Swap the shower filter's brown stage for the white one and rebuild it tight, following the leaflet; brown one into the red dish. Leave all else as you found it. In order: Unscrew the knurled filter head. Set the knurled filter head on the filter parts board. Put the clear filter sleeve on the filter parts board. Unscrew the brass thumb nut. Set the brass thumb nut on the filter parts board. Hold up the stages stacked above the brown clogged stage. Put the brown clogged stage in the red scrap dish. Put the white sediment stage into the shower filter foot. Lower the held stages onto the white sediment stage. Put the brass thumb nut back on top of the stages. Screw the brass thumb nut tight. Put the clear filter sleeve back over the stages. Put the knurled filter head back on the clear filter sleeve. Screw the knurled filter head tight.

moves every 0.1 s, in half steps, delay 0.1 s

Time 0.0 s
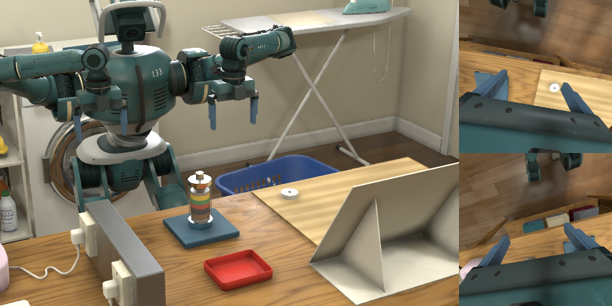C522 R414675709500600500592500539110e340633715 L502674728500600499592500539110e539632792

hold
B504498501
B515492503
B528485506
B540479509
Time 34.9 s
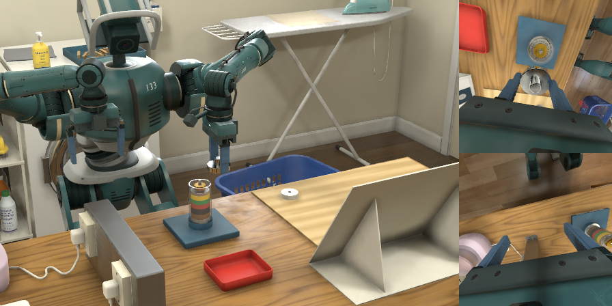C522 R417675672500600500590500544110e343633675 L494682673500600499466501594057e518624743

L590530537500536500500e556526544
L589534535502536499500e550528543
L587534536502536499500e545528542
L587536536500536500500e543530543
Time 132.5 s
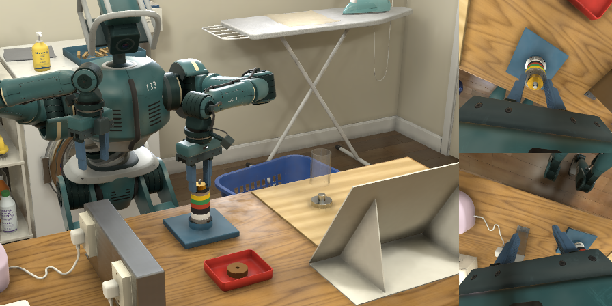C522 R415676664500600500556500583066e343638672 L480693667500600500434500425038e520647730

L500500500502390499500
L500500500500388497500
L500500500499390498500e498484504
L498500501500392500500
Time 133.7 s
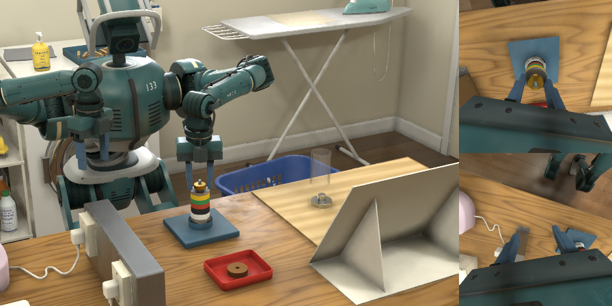C522 R415676664500600500556500583066e343638672 L480693667500600500598500522038e517638732

L498500501502392499500
L500498500499390498500
L500500500499390498500e492478506
L500500500500392500500
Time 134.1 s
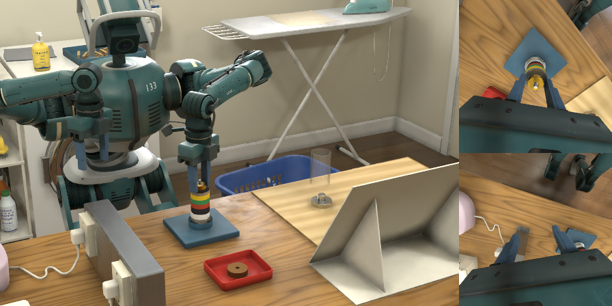C522 R415676664500600500556500583066e343638672 L480693667500600500549500587038e516635732

L500500500500392500500e488478504
L501500502502390499500
L500498500500398497483
L500500500499442498500
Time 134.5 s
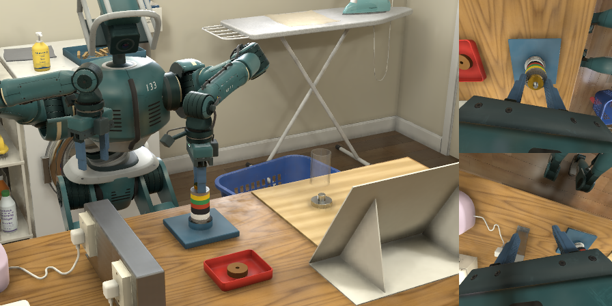C522 R415676664500600500556500583066e343638672 L480693667500600500469499595038e513630733

L500500500498494501500
L500500500501550502500e504506499
L500500500500590500500
L500500500500606500500
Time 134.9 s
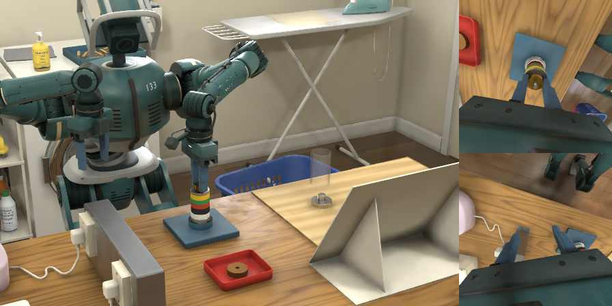C522 R415676664500600500556500583066e343638672 L480693667500600500461500592029e513630733

L500500500501610502490e510520497
L500500500501608502500
L500500500501608502500
L500500500501608502500e509518496
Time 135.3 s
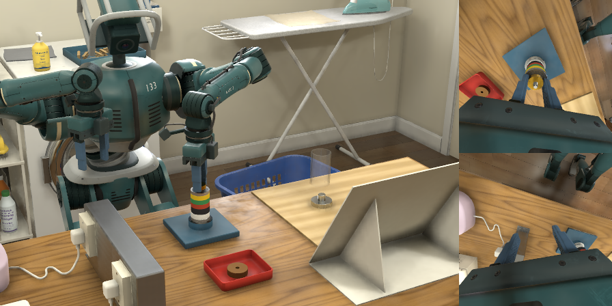C522 R415676664500600500556500583066e343638672 L480693667500600500540500592029e515634733

L500500500501610502500
L500500500500608503500e508516497
L500500500500608503500
L500500500500608503500
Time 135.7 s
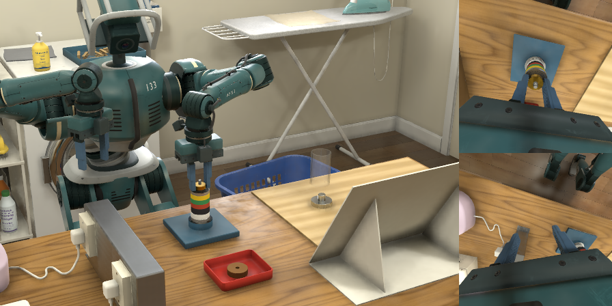C522 R415676664500600500556500583066e343638672 L480693667500600500595500532029e517638732

L500500500501608502500e503514498
L500500500501610502500
L500502500501610502500
L500502500500608503500e505512497
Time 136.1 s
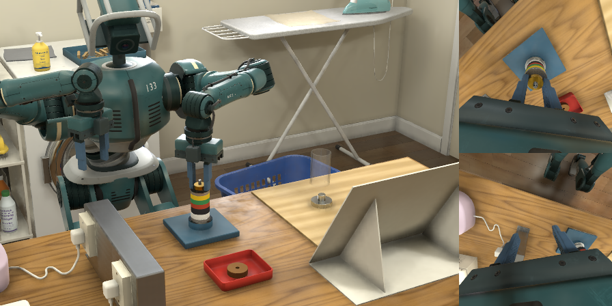C522 R415676664500600500556500583066e343638672 L480693667500600500588500452029e518641731

L498502501501608502500
L498502501501610502500
L498500501501610502500e502514496
L498500501501608502500
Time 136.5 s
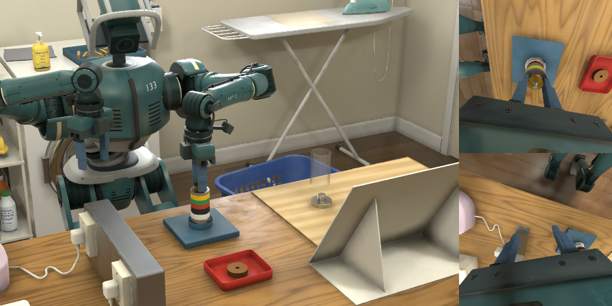C522 R415676664500600500556500583066e343638672 L480693667500600499524499403029e519645731

L498500501501608502500e499510496
L498500501501610502500
L498500501501610502500
L498500501501610502500e499508496
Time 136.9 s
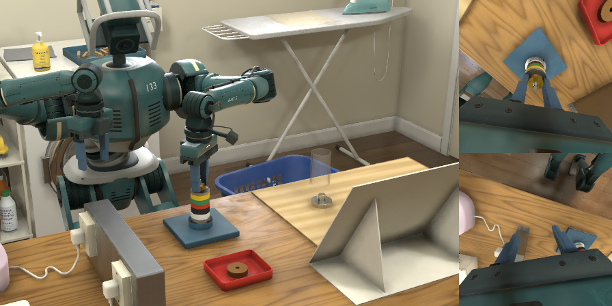C522 R415676664500600500556500583066e343638672 L480693667500600499445499416029e520647730

L498500501501608502500
L498500501501608502500
L498500501501602502500e499506498
L498500501501562502500
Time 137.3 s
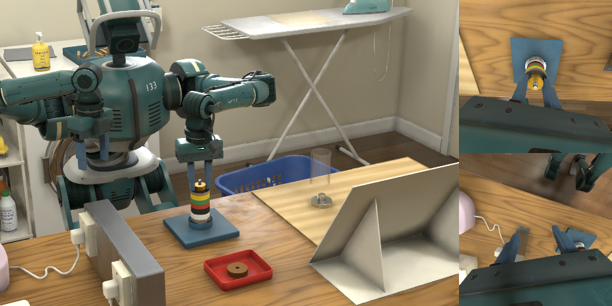C522 R415676664500600500556500583066e343638672 L480693667500600500401500484029e520650729

L498500501501522502500
hold
hold
L498500501500454500510
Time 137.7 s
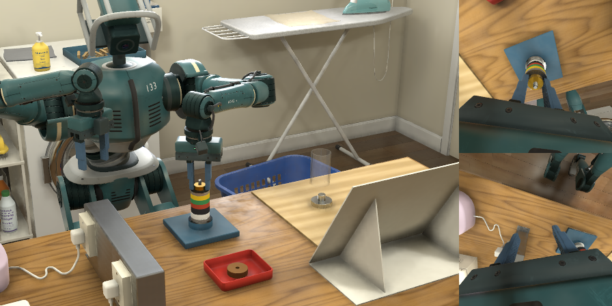C522 R415676664500600500556500583066e343638672 L480693667500600500401500512029e520650729

L498500501500406500500
L500500500500390500500e500488503
L502500499500390500500
L502500499500388500500
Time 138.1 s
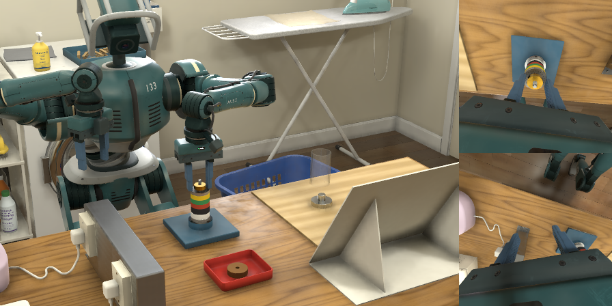C522 R415676664500600500556500583066e343638672 L480693667500600500409500459039e520649730

L500500500502390499500e497486502
L500500500502390499500
L500500500499390498500
L500500500499390498500e500490503
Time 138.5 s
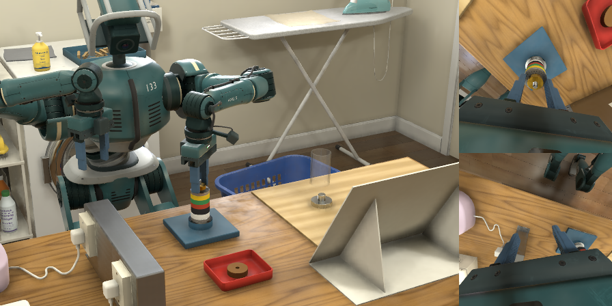C522 R415676664500600500556500583066e343638672 L480693667499600500470500405039e519646730

L500500500502392499500
L500500500502392499500e495484503
L500500500500390500500
L500498500499388498500
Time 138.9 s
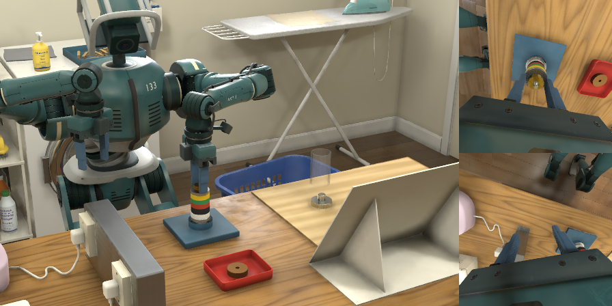C522 R415676664500600500556500583066e343638672 L480693667500600500550501414039e519644731

L500500500502390499500e495484503
L500500500502390499500
L500500500499390498500
L500502500499392498500e495482503
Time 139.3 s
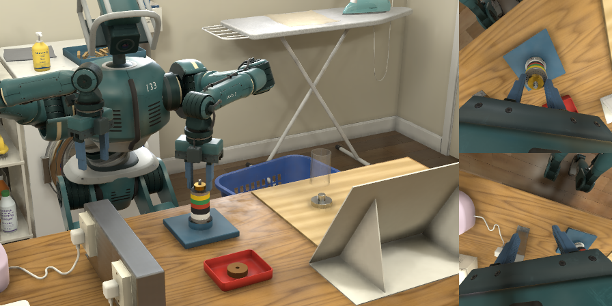C522 R415676664500600500556500583066e343638672 L480693667500600500598500480039e518640731

L500500500500390500500
L500498500500388500500
L500500500500390500500e491480504
L500500500502392499500
